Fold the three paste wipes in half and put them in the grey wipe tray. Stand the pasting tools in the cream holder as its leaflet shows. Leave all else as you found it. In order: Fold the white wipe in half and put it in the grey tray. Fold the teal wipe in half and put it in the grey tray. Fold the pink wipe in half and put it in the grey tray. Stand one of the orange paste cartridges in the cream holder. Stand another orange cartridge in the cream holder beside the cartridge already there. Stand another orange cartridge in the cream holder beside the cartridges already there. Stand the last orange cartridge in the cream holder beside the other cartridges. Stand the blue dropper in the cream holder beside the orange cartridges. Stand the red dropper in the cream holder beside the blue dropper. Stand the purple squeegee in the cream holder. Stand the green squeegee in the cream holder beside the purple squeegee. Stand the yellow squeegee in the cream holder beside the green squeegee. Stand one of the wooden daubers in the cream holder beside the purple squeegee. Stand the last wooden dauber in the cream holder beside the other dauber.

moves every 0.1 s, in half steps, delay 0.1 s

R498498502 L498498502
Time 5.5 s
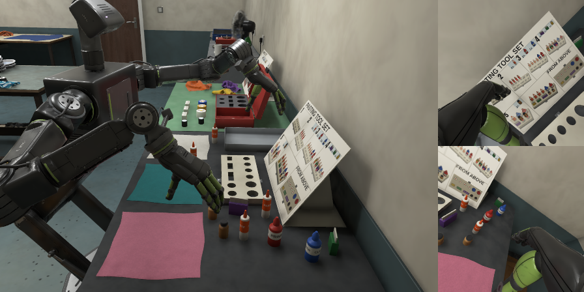C526 R487607398500600500598500480096t515488623i521606624m504606625r487607622l472604602e399587372 L541592512499600500402499520096t515512623i521394624m504394625r487393622l472396602e490573583

B497501501
B489504504
B478507507
B468511511
B458514514
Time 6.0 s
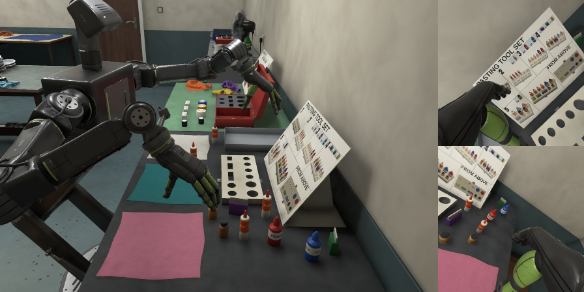C526 R484607402500600500598500481096t515488623i521606624m504606625r487607622l472604602e396586374 L536593517498600501402498518096t515512623i521394624m504394625r487393622l472396602e485573586

B450516516
B443518518
B439519520
B436520521
B437520521
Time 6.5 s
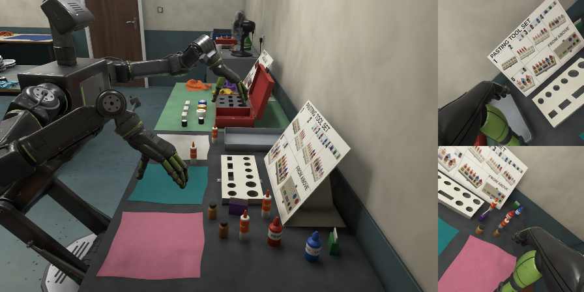C526 R460607426500600500599500488096t515488623i521606624m504606625r487607622l472604602e374586391 L504592544499600500401499511096t515512623i521394624m504394625r487393622l472396602e447573610

R500498502 B438520521
B441519520
B446517518
B454515515
B462512513
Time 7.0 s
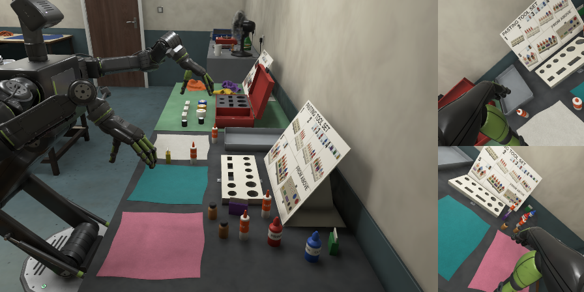C526 R439606445500600500600500495096t515488623i521606624m504606625r487607622l472604602e358587403 L475592566499600500400499504096t515512623i521394624m504394625r487393622l472396602e417573625

B472509509
B483506506
hold
L506502500
hold
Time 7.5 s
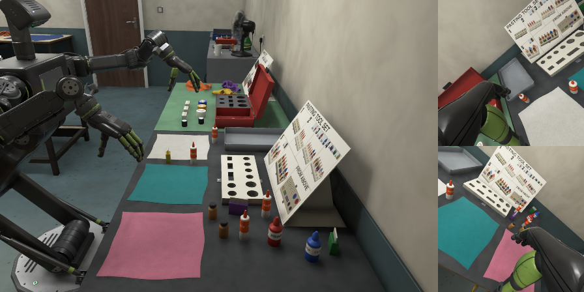C526 R431607451500600500600500497096t515488623i521606624m504606625r487607622l472604602e349587409 L464592573499600500400499502096t515512623i521394624m504394625r487393622l472396602e402573633

hold
hold
hold
hold
hold
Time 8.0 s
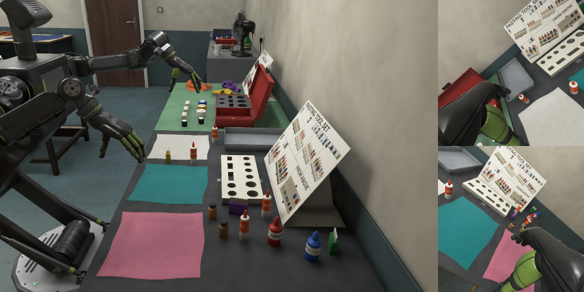C526 R432607451500600500600500497096t515488623i521606624m504606625r487607622l472604602e349586409 L464592573499600500400499502096t515512623i521394624m504394625r487393622l472396602e402573633

hold
hold
hold
R496498506502500500500
R498500514506498500500
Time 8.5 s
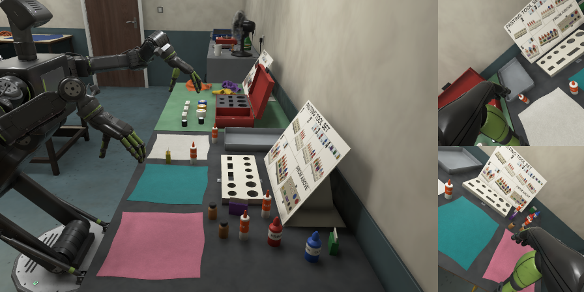C526 R432607451500600501600500497096t515488623i521606624m504606625r487607622l472604602e349587409 L465592573499600500400499502096t515512623i521394624m504394625r487393622l472396602e402573633

R498502526512498502500
R498504540520496502500
R497504552526496502500
R493502562532494506500e502504500
R491500572540494508500e508504504
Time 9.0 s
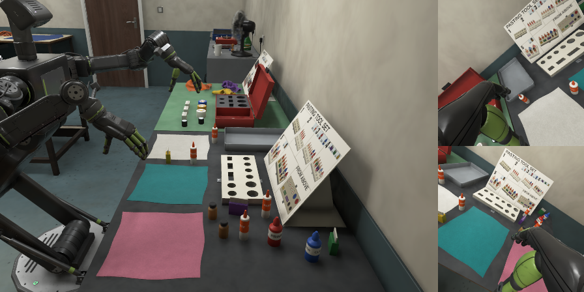C526 R431608463497598520600503502096t515488623i521606624m504606625r487607622l472604602e350588409 L465592573499600500400499502096t515512623i521394624m504394625r487393622l472396602e402573633

R489494582546496510500e508512504
R485488590554498511500e506512504
R483480594560498515500e506512504
R479470596566500521500e506514504
R479456594572502527500e506516504
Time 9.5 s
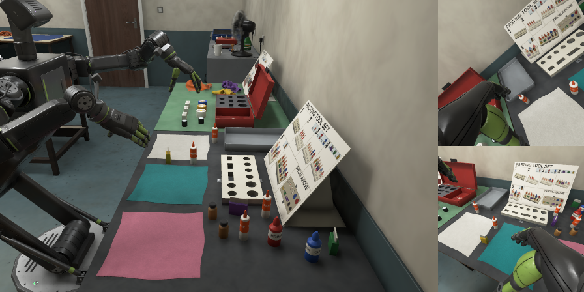C526 R428605486486578561599512507096t515488623i521606624m504606625r487607622l472604602e352590410 L465592573499600500400499502096t515512623i521394624m504394625r487393622l472396602e402573633

R481444588576504531500e508518506
R485434578580508539500e508522508
R493424564582510545500e508522508
R502418548585512553500e508522508
R516420532587514559500e510522510
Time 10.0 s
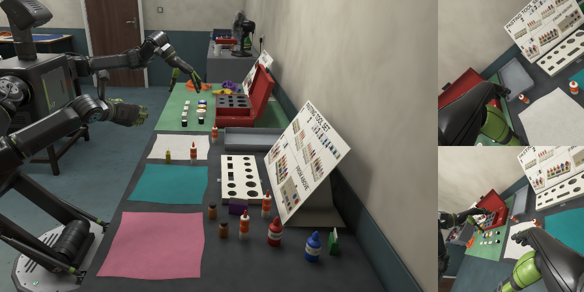C526 R424586508476511596591536519096t515488623i521606624m504606625r487607622l472604602e354595412 L465592573499600500400499502096t515512623i521394624m504394625r487393622l472396602e402573633

R530426514589516567500e506528510
R546438494587518573500e506526510
R560456477587518581500e506524510
R570482465585518585500e504528512
R576510457583520591500e504530514
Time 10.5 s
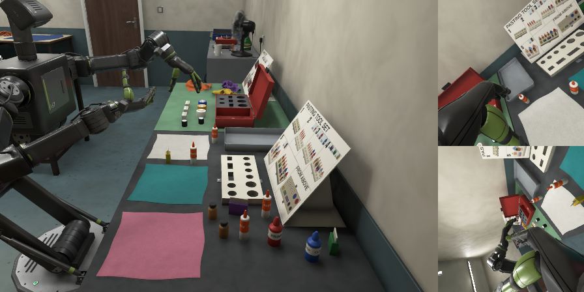C526 R439567505520427566556563553096t515488623i521606624m504606625r487607622l472604602e356603415 L465592573499600500400499502096t515512623i521394624m504394625r487393622l472396602e402573633

R578540453581520595500e504528514
R574568457579518597500e506528514
R564594467575518599500e510528516
R552616481575518605500e514528520
R534618500573516603500
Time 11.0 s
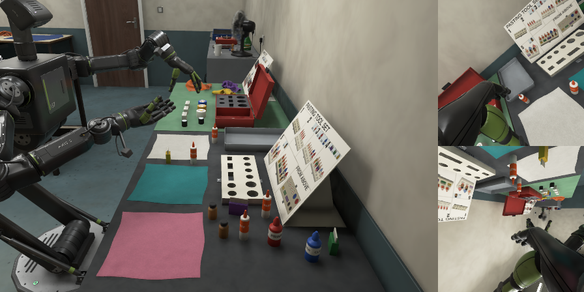C526 R460585493584447511519547587096t515488623i521606624m504606625r487607622l472604602e358609418 L465592573499600500400499502096t515512623i521394624m504394625r487393622l472396602e402573633

R514612522569514601500
R494602546565512601500
R475584570561510597500
R459558586555506593500
R447532597547502588500e564502547
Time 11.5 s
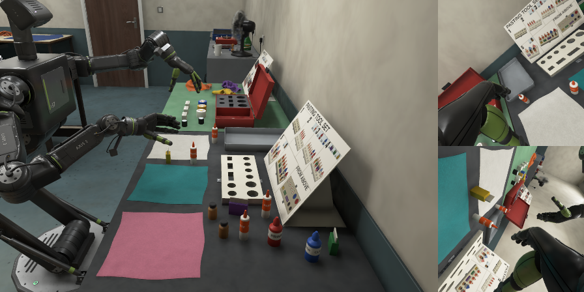C526 R459617506589545495509493599096t515488623i521606624m504606625r487607622l472604602e369616429 L465592573499600500400499502096t515512623i521394624m504394625r487393622l472396602e402573633

R437512599535500582500e568490547
R427496595525498574500e569484549
R423484587517496568500e565480549
R419478575509496562500e559476549
R421476561501496554500e552474547
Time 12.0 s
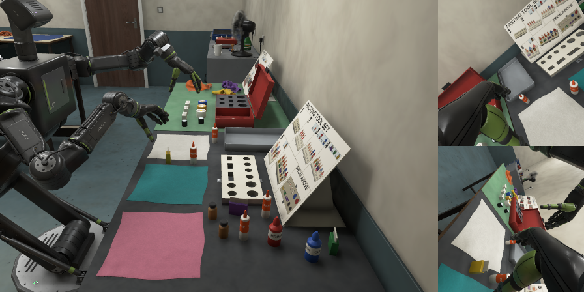C526 R438618531542590511518481596096t515488623i521606624m504606625r487607622l472604602e386612442 L465592573499600500400499502096t515512623i521394624m504394625r487393622l472396602e402573633

R424476547496496546500e544474542
R430476535492496538500
R438478525490496532500
R448482517490496526500
R456484512490496520500
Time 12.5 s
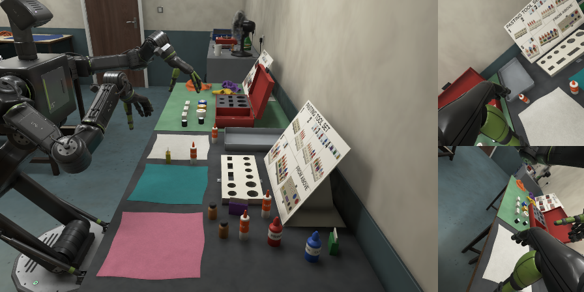C526 R421613540511599506519492598096t515488623i521606624m504606625r487607622l472604602e395606450 L465592573499600500400499502096t515512623i521394624m504394625r487393622l472396602e402573633

R466488508492498516500
R476490504494500510500
R486494500496500506500
hold
hold
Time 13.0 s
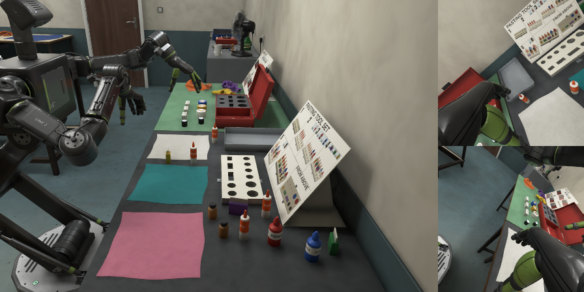C526 R414611541500600500519500598096t515488623i521606624m504606625r487607622l472604602e398603454 L465592573499600500400499502096t515512623i521394624m504394625r487393622l472396602e402573633

hold
hold
hold
R498496498
R496496498
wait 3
B504499500
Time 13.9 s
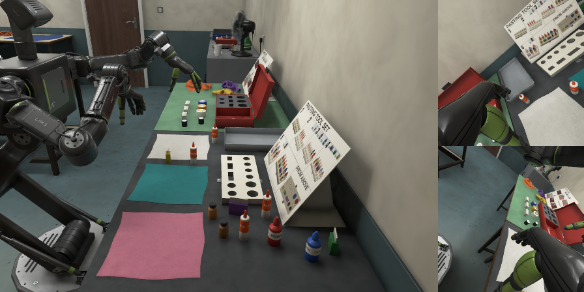C526 R413611541500600500518500598096t515488623i521606624m504606625r487607622l472604602e398603454 L465592573499600500400499502096t515512623i521394624m504394625r487393622l472396602e402573633

B514497501
B527495502
R508502498 B538493502
B545491502
B547491502
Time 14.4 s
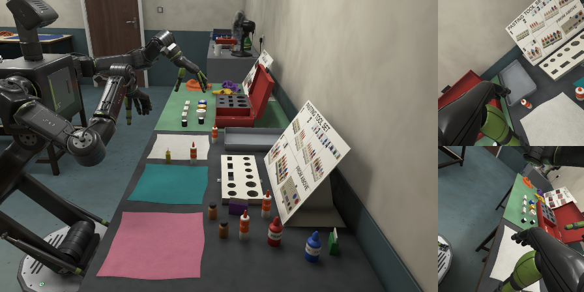C526 R426611539500600500518500598096t515488623i521606624m504606625r487607622l472604602e414603452 L476592571499600500400499501096t515512623i521394624m504394625r487393622l472396602e417573630

B543492502
B535493502
B524495501
B511498500
hold
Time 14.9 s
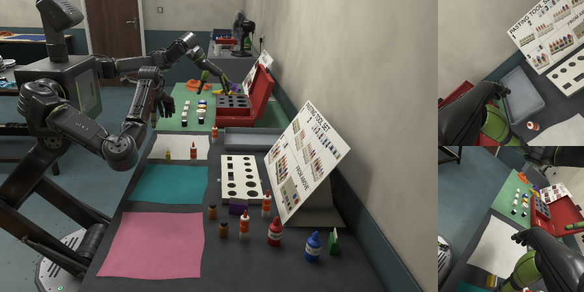C526 R445611535499600500517500598096t515488623i521606624m504606625r487607622l472604602e431603449 L496593567498600500400498501096t515512623i521394624m504394625r487393622l472396602e432573627

hold
hold
hold
hold
hold
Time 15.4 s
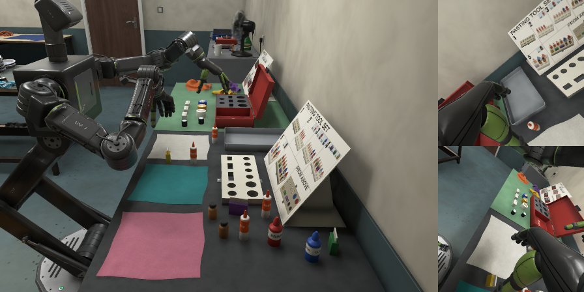C526 R444611536500600500517500598096t515488623i521606624m504606625r487607622l472604602e430603449 L495592568499600500400499501096t515512623i521394624m504394625r487393622l472396602e432573627

hold
hold
hold
R496498508t500501500r500499500l500499500 L494498500500508498500t500499500r500501500l500501500
R496500518500498498500t500507502i500497501m500498500r500497500l500498501 L490500500500518498500t500493502i500503501m500502500r500503500l500502501
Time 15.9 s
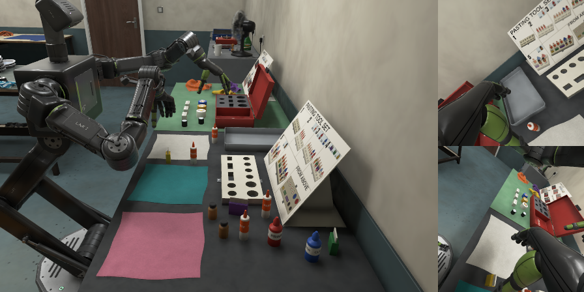C526 R444611536500600500517500598096t515488623i521606624m504606625r487607622l472604602e430603449 L495592568499600500400499501096t515512623i521394624m504394625r487393622l472396602e432573627

R494500528500496498500t500502501m500497500 L484502500500524498500t500498501m500503500r500503500
R492500532500496498500t500503501i500496501m500495500r500496500l500498501 L482504500500530498500t500497501i500504501m500505500r500504500l500502501
R490502532500496498500t500506501i500497501m500499500l500498501 L482508500502534496500t500494501m500501500l500502501
R490504534500494496500t500504500i500497500m500496500r500496500l500499501 L480512498502534496500t500497500i500503500m500504500r500504500l500501501
R492506532t500507501i500496501m500498500l500498501 L480514498500534498500t500493501i500504501m500502500l500502501
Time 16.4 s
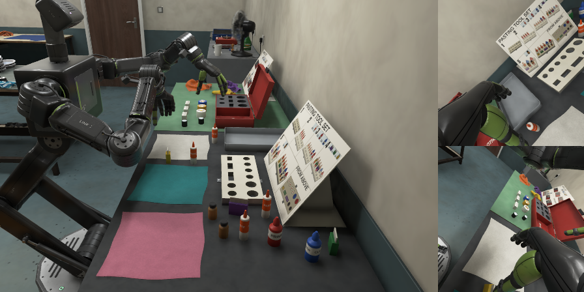C526 R443612544501600500514500599092t515495625i521601626m504603625r488602622l472601604e433602456 L492594568502600501404502527091t515505625i521399626m504398625r488398622l472399604e428577633

R492508532500496498500t500518502i500489501m500493500r500496500l500496502 L482516498500536498500t500483502i500511502m500507500r500504500l500504502
R490508530502496498500t500502500i500499500m500499500 L482520500502536498500t500497500i500502500m500501500
R490510528502496496500t500511500i500496500m500496500r500497500l500497502 L482522500502536496500t500488500i500506500m500504500r500504500l500503502
R492512526500496496500t500492498i500502499r500498500 L482524498500536496500t500508498i500497499m500501500
R492512526500496498500t500503500i500497500m500496500r500496500l501497501 L482528498500536498500t500494500i500503500m500506500r500503500l500503501
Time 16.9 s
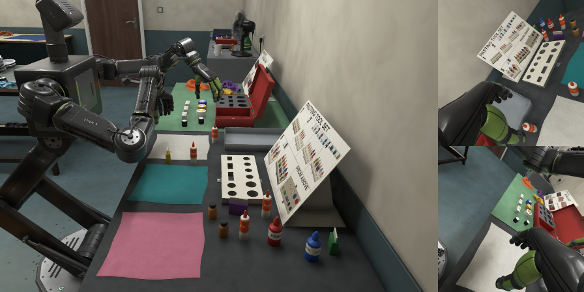C526 R441615552504600500510500599073t515507626i521594626m504597625r488597622l472597606e435604463 L487600568505600500418504558072t515492626i521407626m504403625r488404622l472403606e424582639

R492514526500496498500t500494499i500500499m500497500r500497500l500499501 L484530498502534498500t500507499i500500499m500503500r500502500l500501501
R492514522500496498500t500505500i500498500r500496500l500498501 L484532498502534498500t500494500i500502500r500503500l500502501
R492516520500496498500t501520499i500491501m500494500r500498500 L484532498502536500500t500504499i500500499m500502500
R492518520502496498500t500499499i500500499m500499500r500497500l500496501 L486534498502536498500t500495500i500503500m500503500r500504500l501504501
R492518520502496498500t500505500i500495500m500495500 L486534498502536498500t501481498i500511500m500508499e494512504
